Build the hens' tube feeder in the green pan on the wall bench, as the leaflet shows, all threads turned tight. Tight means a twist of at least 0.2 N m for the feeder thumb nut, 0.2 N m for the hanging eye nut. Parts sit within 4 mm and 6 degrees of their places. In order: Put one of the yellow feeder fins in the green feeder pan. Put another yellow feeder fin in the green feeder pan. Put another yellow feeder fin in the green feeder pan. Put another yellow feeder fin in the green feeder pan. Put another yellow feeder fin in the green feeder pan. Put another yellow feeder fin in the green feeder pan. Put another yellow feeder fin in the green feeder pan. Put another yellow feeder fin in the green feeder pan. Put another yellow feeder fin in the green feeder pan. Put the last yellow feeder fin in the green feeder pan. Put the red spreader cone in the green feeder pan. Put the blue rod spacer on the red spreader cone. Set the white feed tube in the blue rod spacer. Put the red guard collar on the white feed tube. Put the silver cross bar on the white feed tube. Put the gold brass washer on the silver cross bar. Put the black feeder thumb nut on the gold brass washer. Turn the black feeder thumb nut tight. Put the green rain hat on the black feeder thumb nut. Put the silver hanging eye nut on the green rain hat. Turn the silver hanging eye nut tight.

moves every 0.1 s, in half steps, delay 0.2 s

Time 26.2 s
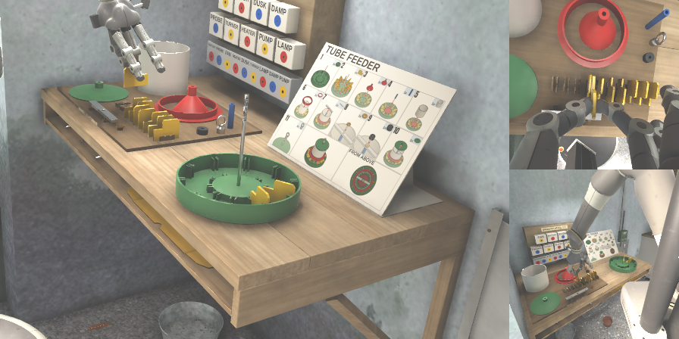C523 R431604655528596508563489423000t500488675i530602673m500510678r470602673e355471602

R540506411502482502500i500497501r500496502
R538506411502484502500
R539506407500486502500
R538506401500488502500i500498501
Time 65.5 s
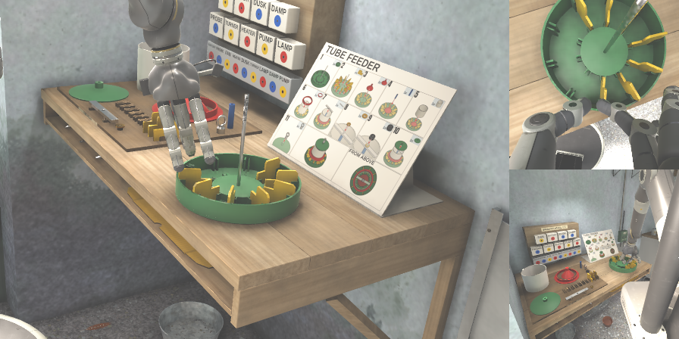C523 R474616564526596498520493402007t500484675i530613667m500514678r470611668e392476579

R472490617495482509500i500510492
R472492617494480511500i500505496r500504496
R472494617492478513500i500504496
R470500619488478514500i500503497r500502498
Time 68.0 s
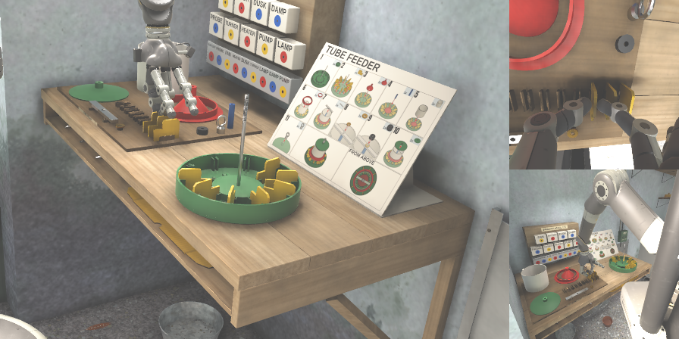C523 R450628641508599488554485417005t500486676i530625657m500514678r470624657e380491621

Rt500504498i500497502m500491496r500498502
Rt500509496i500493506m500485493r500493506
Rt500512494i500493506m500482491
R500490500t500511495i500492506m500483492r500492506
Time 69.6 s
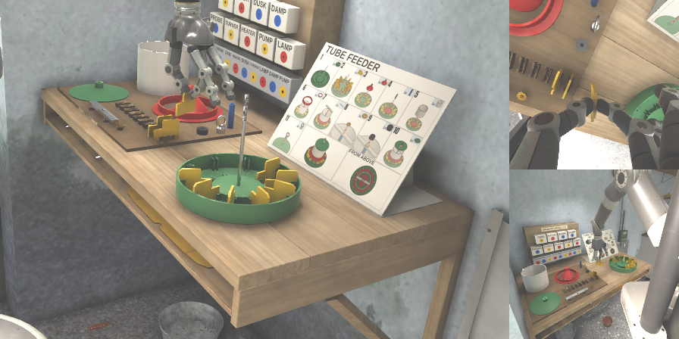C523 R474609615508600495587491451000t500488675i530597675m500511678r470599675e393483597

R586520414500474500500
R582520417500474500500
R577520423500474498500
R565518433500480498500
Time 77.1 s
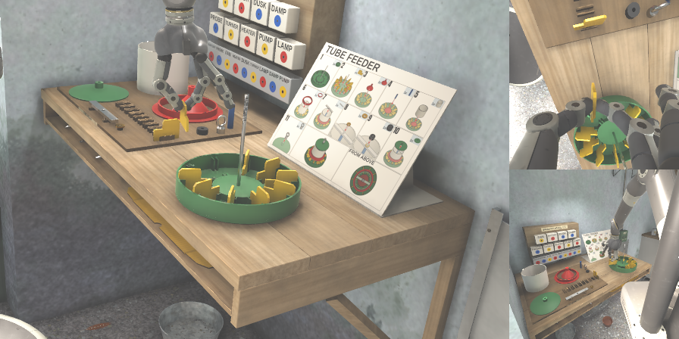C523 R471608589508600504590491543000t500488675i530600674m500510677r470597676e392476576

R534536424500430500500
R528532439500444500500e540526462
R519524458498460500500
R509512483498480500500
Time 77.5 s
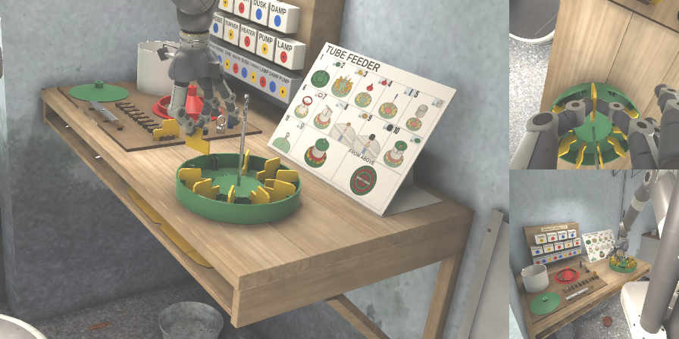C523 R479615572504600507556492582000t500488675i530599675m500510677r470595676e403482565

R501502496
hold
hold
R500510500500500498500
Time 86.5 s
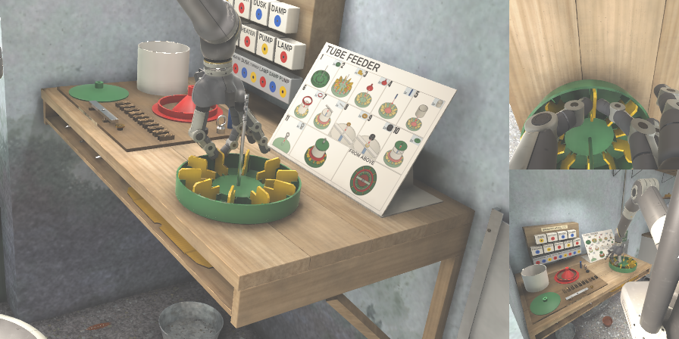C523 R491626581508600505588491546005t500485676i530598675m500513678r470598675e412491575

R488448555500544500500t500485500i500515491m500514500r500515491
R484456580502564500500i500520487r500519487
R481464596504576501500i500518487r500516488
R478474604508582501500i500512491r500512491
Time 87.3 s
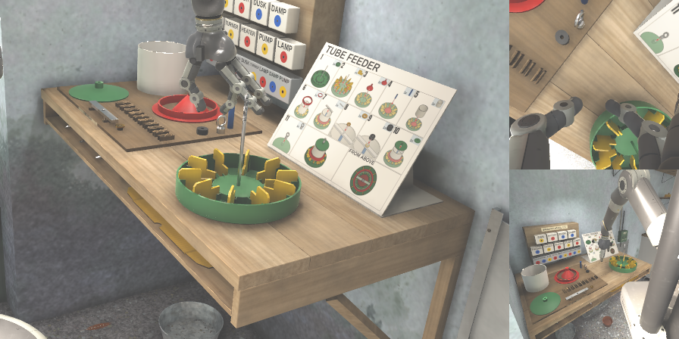C523 R483611616513599507587491452035t500470676i530624658m500528678r470622660e395485598

R472498589521564485500i500502498r500503497
R478502580517558484500i500503497r500503497
R478504576512554486500r500504496
R479504574508550487500e427532590
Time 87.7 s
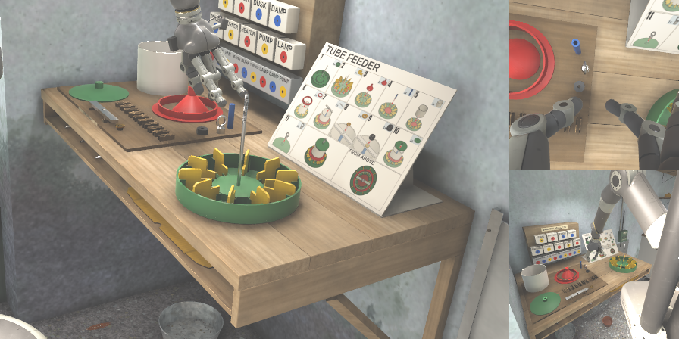C523 R477610636529595511550495413035t500470676i530622659m500528678r470622660e382483609

R481506568504548486500e422546597
R483506570504548486500i500504496r500503497
R483506572502550488500
R482508576500552488500
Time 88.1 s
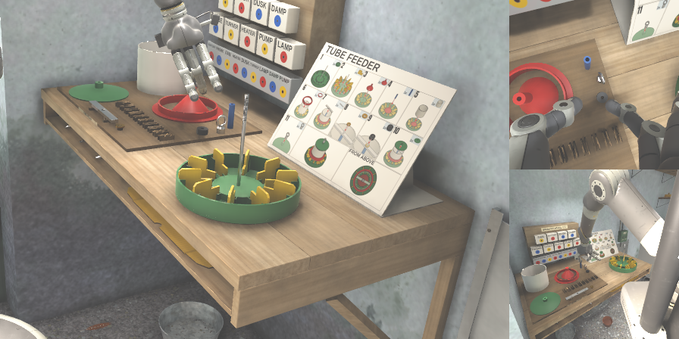C523 R473611652541591502513496401035t500470676i530622659m500528678r470622660e366493629

R481510582500552488500e434608585
R484512580500554490500e457614570
R486512579498554490500r500503497e479620559
R484514576497552491500
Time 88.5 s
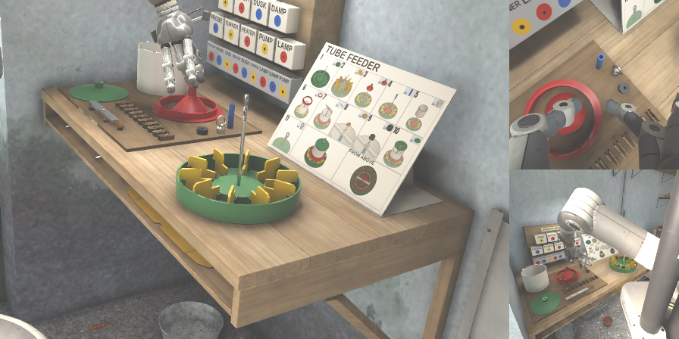C523 R469613669545588484471497404035t500470676i530622659m500528678r470621660e352516648

R486516563499542494500
R492512539499530496500r500503497
R497506518
R501502504500502500500
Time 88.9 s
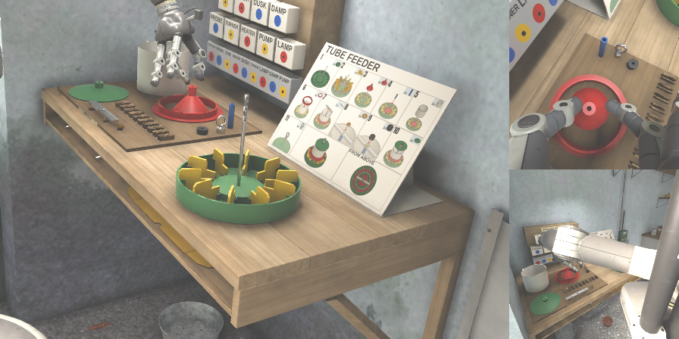C523 R466616683542585467442498419035t500470676i530622659m500528678r470620661e354536655

Rr500503497
hold
Rr500503497
Rr500507494
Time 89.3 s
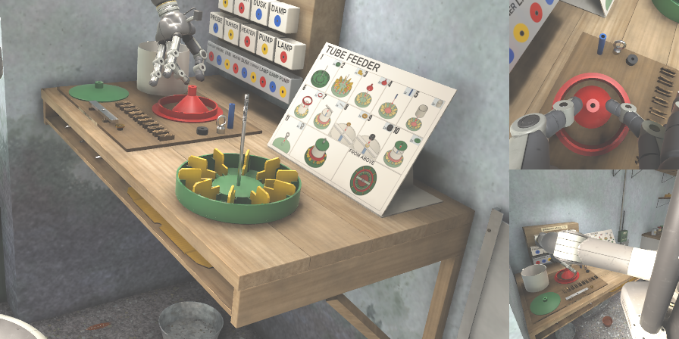C523 R466616684542585467441498419035t500470676i530622659m500528678r470618663e355537655

R500498498
hold
hold
R500502498r500501499
R500518498
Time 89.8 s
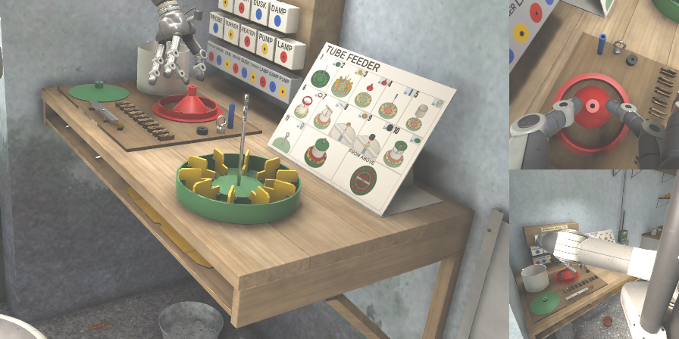C523 R466616683542585467441498419035t500470676i530622659m500528678r470624657e355537655

R500532498
R500534500
R498528500t500504500i500503498m500496500
R500516498t500505500m500495500
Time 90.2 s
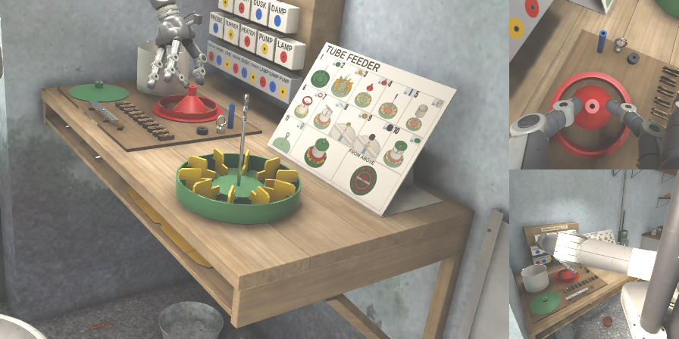C523 R466621683542585467441497419035t500470676i530622659m500528678r470625657e356540656

R500506498
Rt500505500m500495500
Rt500505500m500495500
Rm500495500
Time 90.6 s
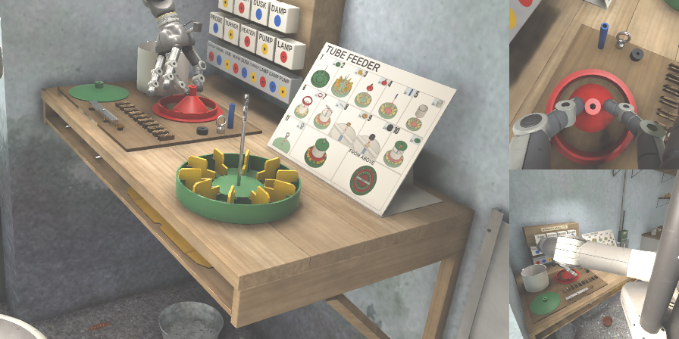C523 R466624683542585467441498419027t500474676i530624657m500524678r470625657e356541656

R500500500t500505500m500495500
R500498500t500504499i500499501m500494498r500499501
R500486500t500510496i500494505m500483493r500496504
R501470496t500517493i500493506m500473487r500493506
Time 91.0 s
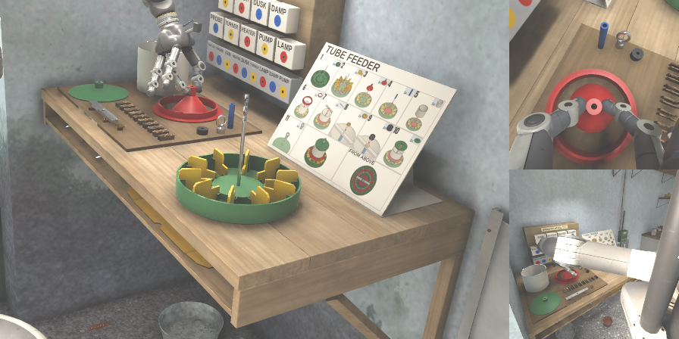C523 R466624683542585467441498419020t500477676i530625657m500521679r470625657e356541656

R503444478500504500500t500518492i500492506m500472487r500492507
R509424457500510500500t500518492i500492506m500472487r500492506
R516422425500514500500t500518493i500492506r500492506
R521434400500518500500i500492505r500492506
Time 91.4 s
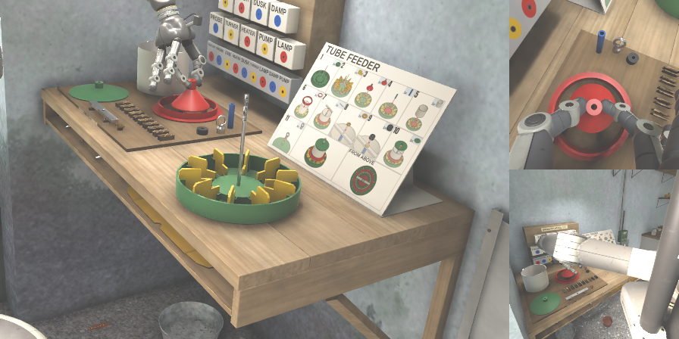C523 R467615680541585466439498421017t500479675i530617663m500519677r470618663e355534655

R525442389500522500500i500492505r500492505
R528446385500522500500i500492505r500493505
R530444385498522500500i500492505r500497502
R530442385498522502500i500492505r500496502
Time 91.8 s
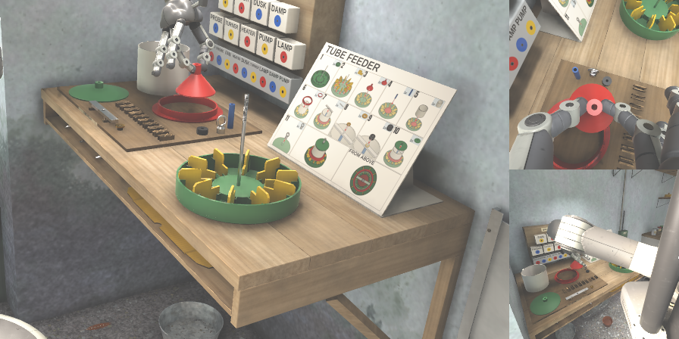C523 R472600658536585461429499430017t500479675i530608669m500519677r470608670e356523651

R532440387500522502500i500491504r500501499
R533438392500522500500
R535436394498522500500
R535432392498520500500
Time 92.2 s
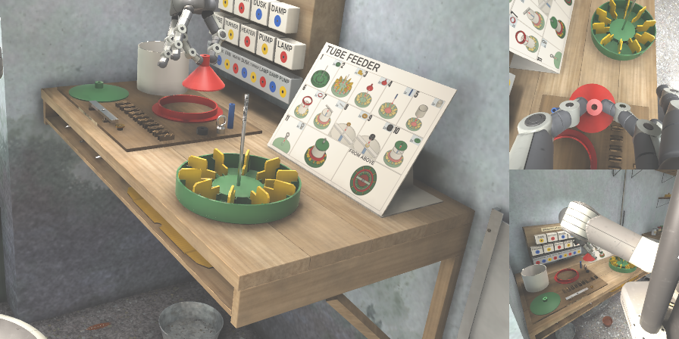C523 R478587632529585456418498443017t500479675i530598675m500519677r470602674e363514646

R537436392498520500500i500499501
R535440390498522500500
R537448388500522500500
R540456385500522500500
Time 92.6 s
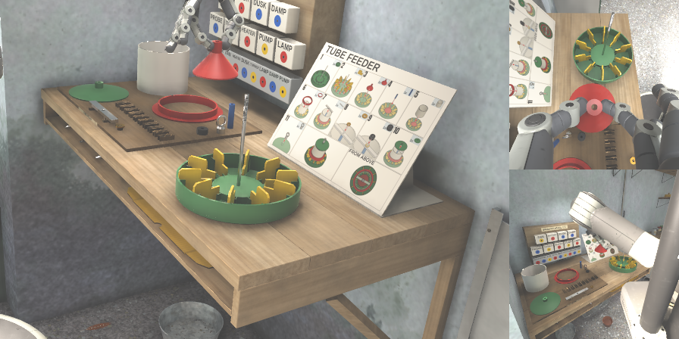C523 R486573608521585451410498457017t500479675i530595676m500519677r470603673e374509639

R541470379500522500500
R541484379498520500500
R538498382498520500500
R535508392500518498500
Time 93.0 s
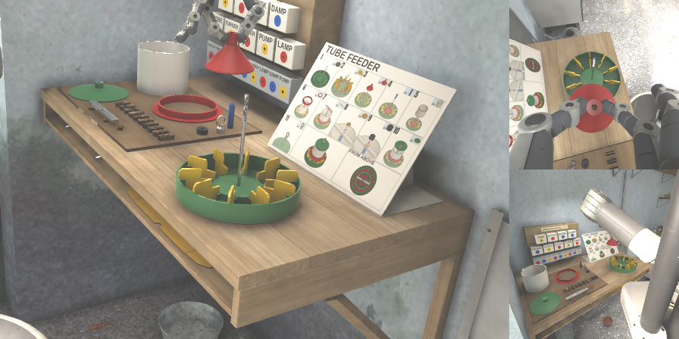C523 R495564582512585449404498473017t500479675i530595676m500519677r470603673e391508629

R527512417500514498500
R518510448498508500500
R508506477498504500500
hold
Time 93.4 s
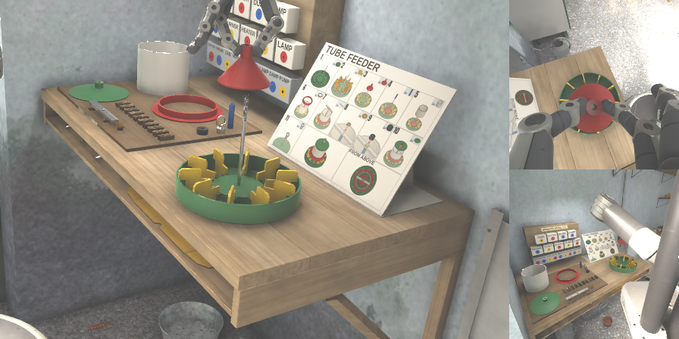C523 R502566560505585448401497486017t500479675i530595676m500519677r470603673e403511621

R498498500500500498500
hold
R502500500
R504504499500500502500
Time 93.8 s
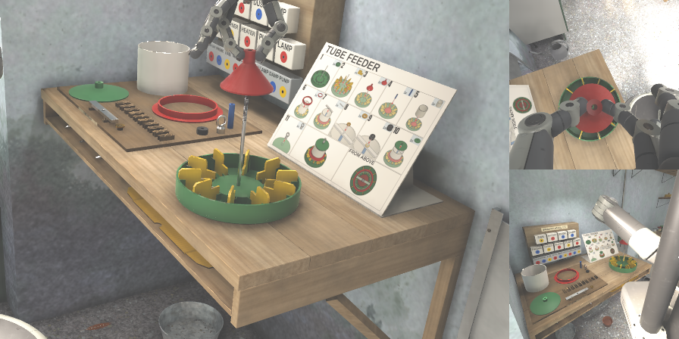C523 R502567559505585447401498487017t500479675i530595676m500519677r470603673e403511621

R505510497
R502514498500502502500
R500516500
R500514500
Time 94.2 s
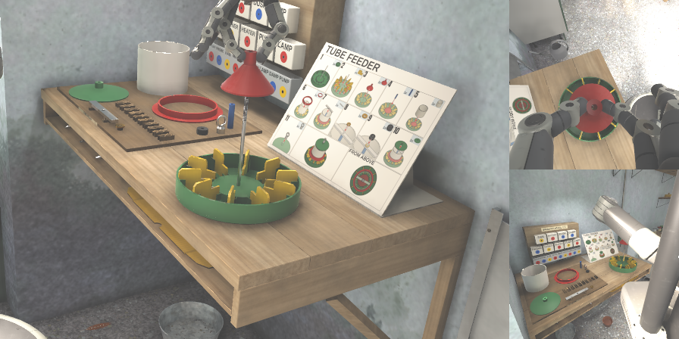C523 R503568558504585447401497487017t500479675i530595676m500519677r470603673e405512620

R500512500
R500506500
hold
hold
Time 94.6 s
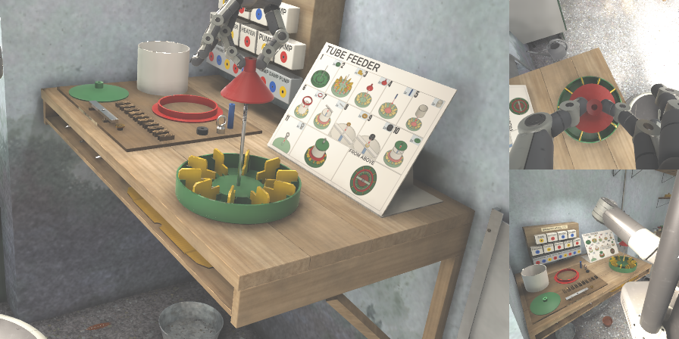C523 R503571558504585447401496487017t500479675i530595676m500519677r470603673e405513621

R500518500
R500538500
R500556500
R500568500
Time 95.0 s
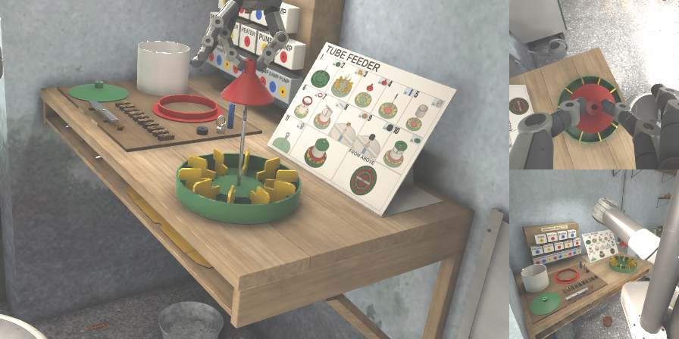C523 R503574558504585447401496487017t500479675i530595676m500519677r470603673e406515622

R500576500
R500576500
R500574500
R500574500
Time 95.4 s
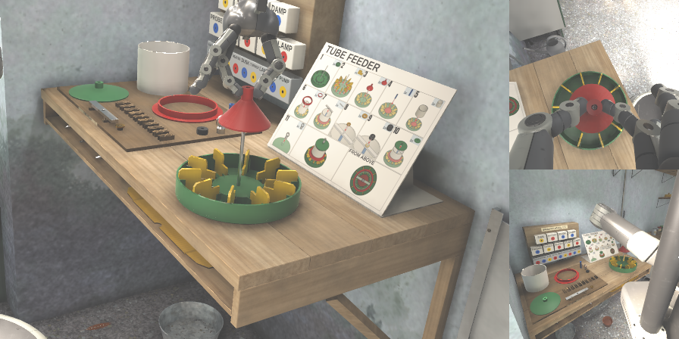C523 R503590558503585447401496488017t500479675i530595676m500519677r470603673e407522625

R500576500
R500576500
R500570500
R500562500
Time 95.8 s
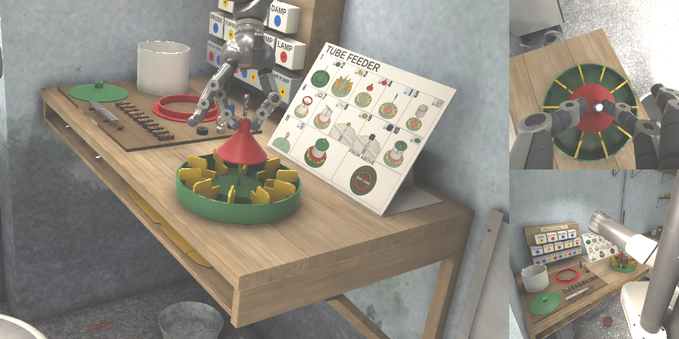C523 R503607558503585447401496488017t500479675i530595676m500519677r470603673e409530627

R500544500
R500526498t500513495m500478491r500504498
R500512500t500504499m500492498r500501499
R500506500t500499500m500501500r500499500
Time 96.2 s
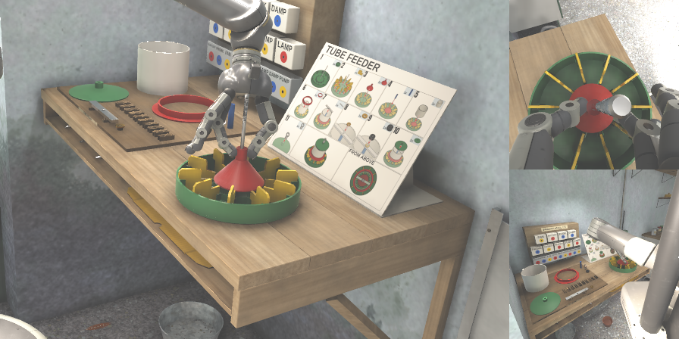C523 R503619558503585447401496487017t500479675i530595676m500519677r470603673e411536627

Rt500498500m500502500r500499501
Rt500497500m500503500
Rt500496500m500503500
Rt500493500i500515492m500506500r500510493
Rt500495500i500520489m500505500r500511492
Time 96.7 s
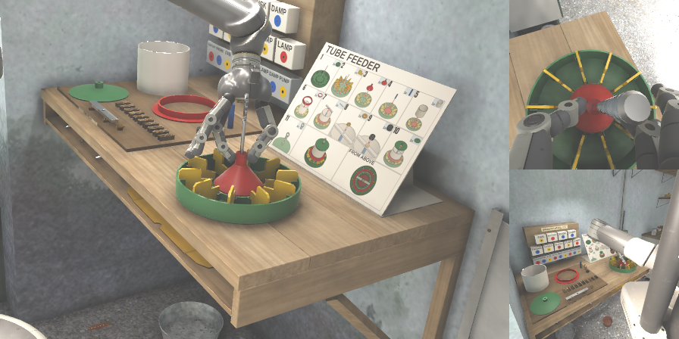C523 R503620558504585447401496487023t500476675i530595676m500523678r470604673e411536627

R499490508i500524485m500503500r500517487
R497476522i500516489r500512491
R495458536t500499500i500511491r500510492
R493446543
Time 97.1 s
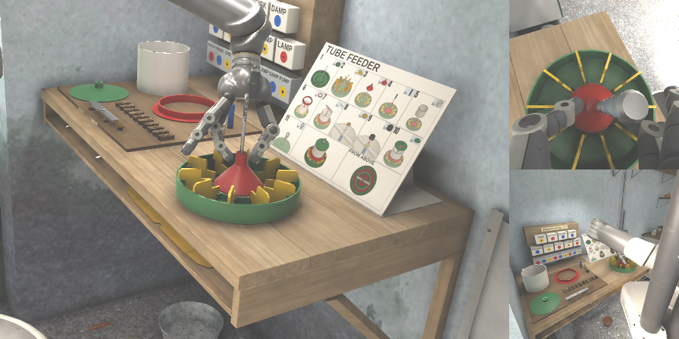C523 R503618560504585447401496487033t500471676i530615665m500527678r470617664e410535628

R494446540504500501500i500503497r500503498
R497454532508500501500m500499500
R497462546522504503500t500502500m500496499
R494470580540506506500t500507498i500502498m500488496r500497503
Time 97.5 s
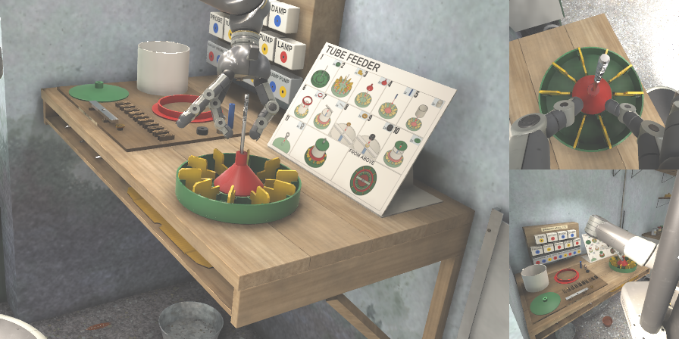C523 R502607569504586449401497487033t500471676i530620661m500527678r470623658e405528630

R494486604545506507500t500503500i500504496m500495499r500501500
R492506616542508506500t500508498i500501499m500488497r500495504
R493522624532508505500t500501500i500505496m500500501r500501499
R493528626524506502500t500498501i500503497m500505502r500503497
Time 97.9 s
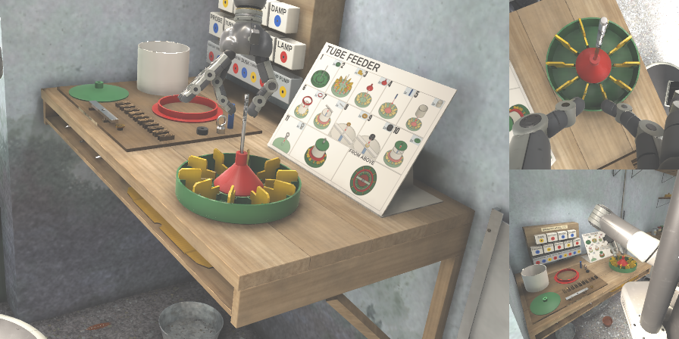C523 R500603588499596474401496490022t500474675i530619662m500520676r470623658e406518624

R490530628518504501500i500505496r500503497
R491528626514502500500t500497501i500505496r500505496
R493528626510502502500r500505496
R493528626510502502500r500505496
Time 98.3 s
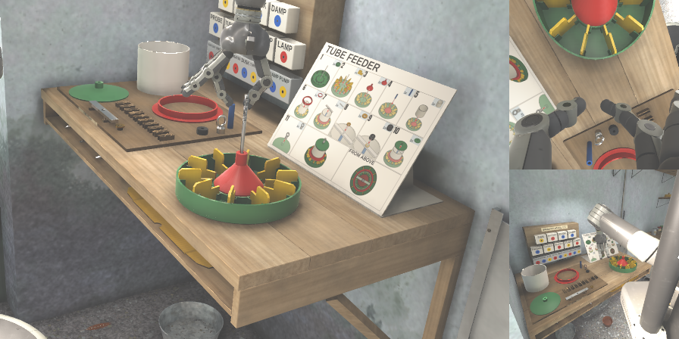C523 R498609616496599490400496494025t500474675i530620661m500523678r470620661e404522628

R491528622510502500500m500501500r500504496
R492526616508502499500r500501499
R493522596508502499500r500501499
R496520564r500503497
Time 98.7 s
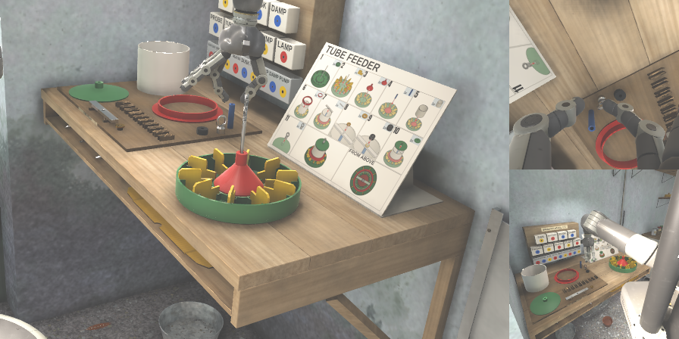C523 R497615644496600496400496496027t500473676i530625657m500524678r470623658e404530632

R499512534504500499500
hold
R500500500502500500500
hold
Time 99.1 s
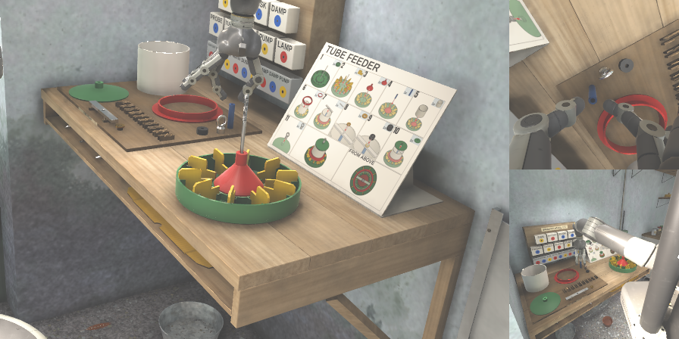C523 R496618657496600499400496496028t500473676i530625657m500524678r470622659e404534633

hold
R500510500
R500526500
R500534498
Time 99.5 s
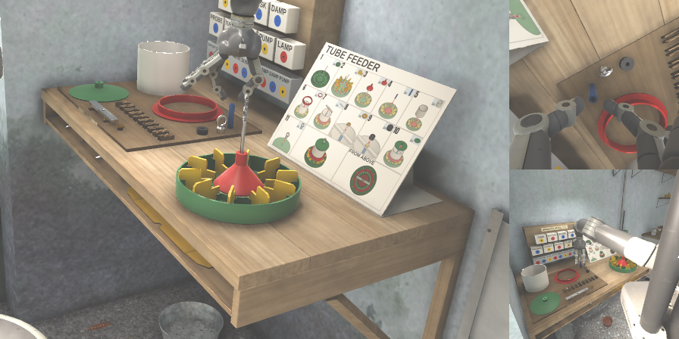C523 R496619657496600500400496496028t500473676i530625657m500524678r470622659e404534633

R498532498m500499500r500503498
R498522500t500504500m500495500
hold
R500504500t500504500m500495500
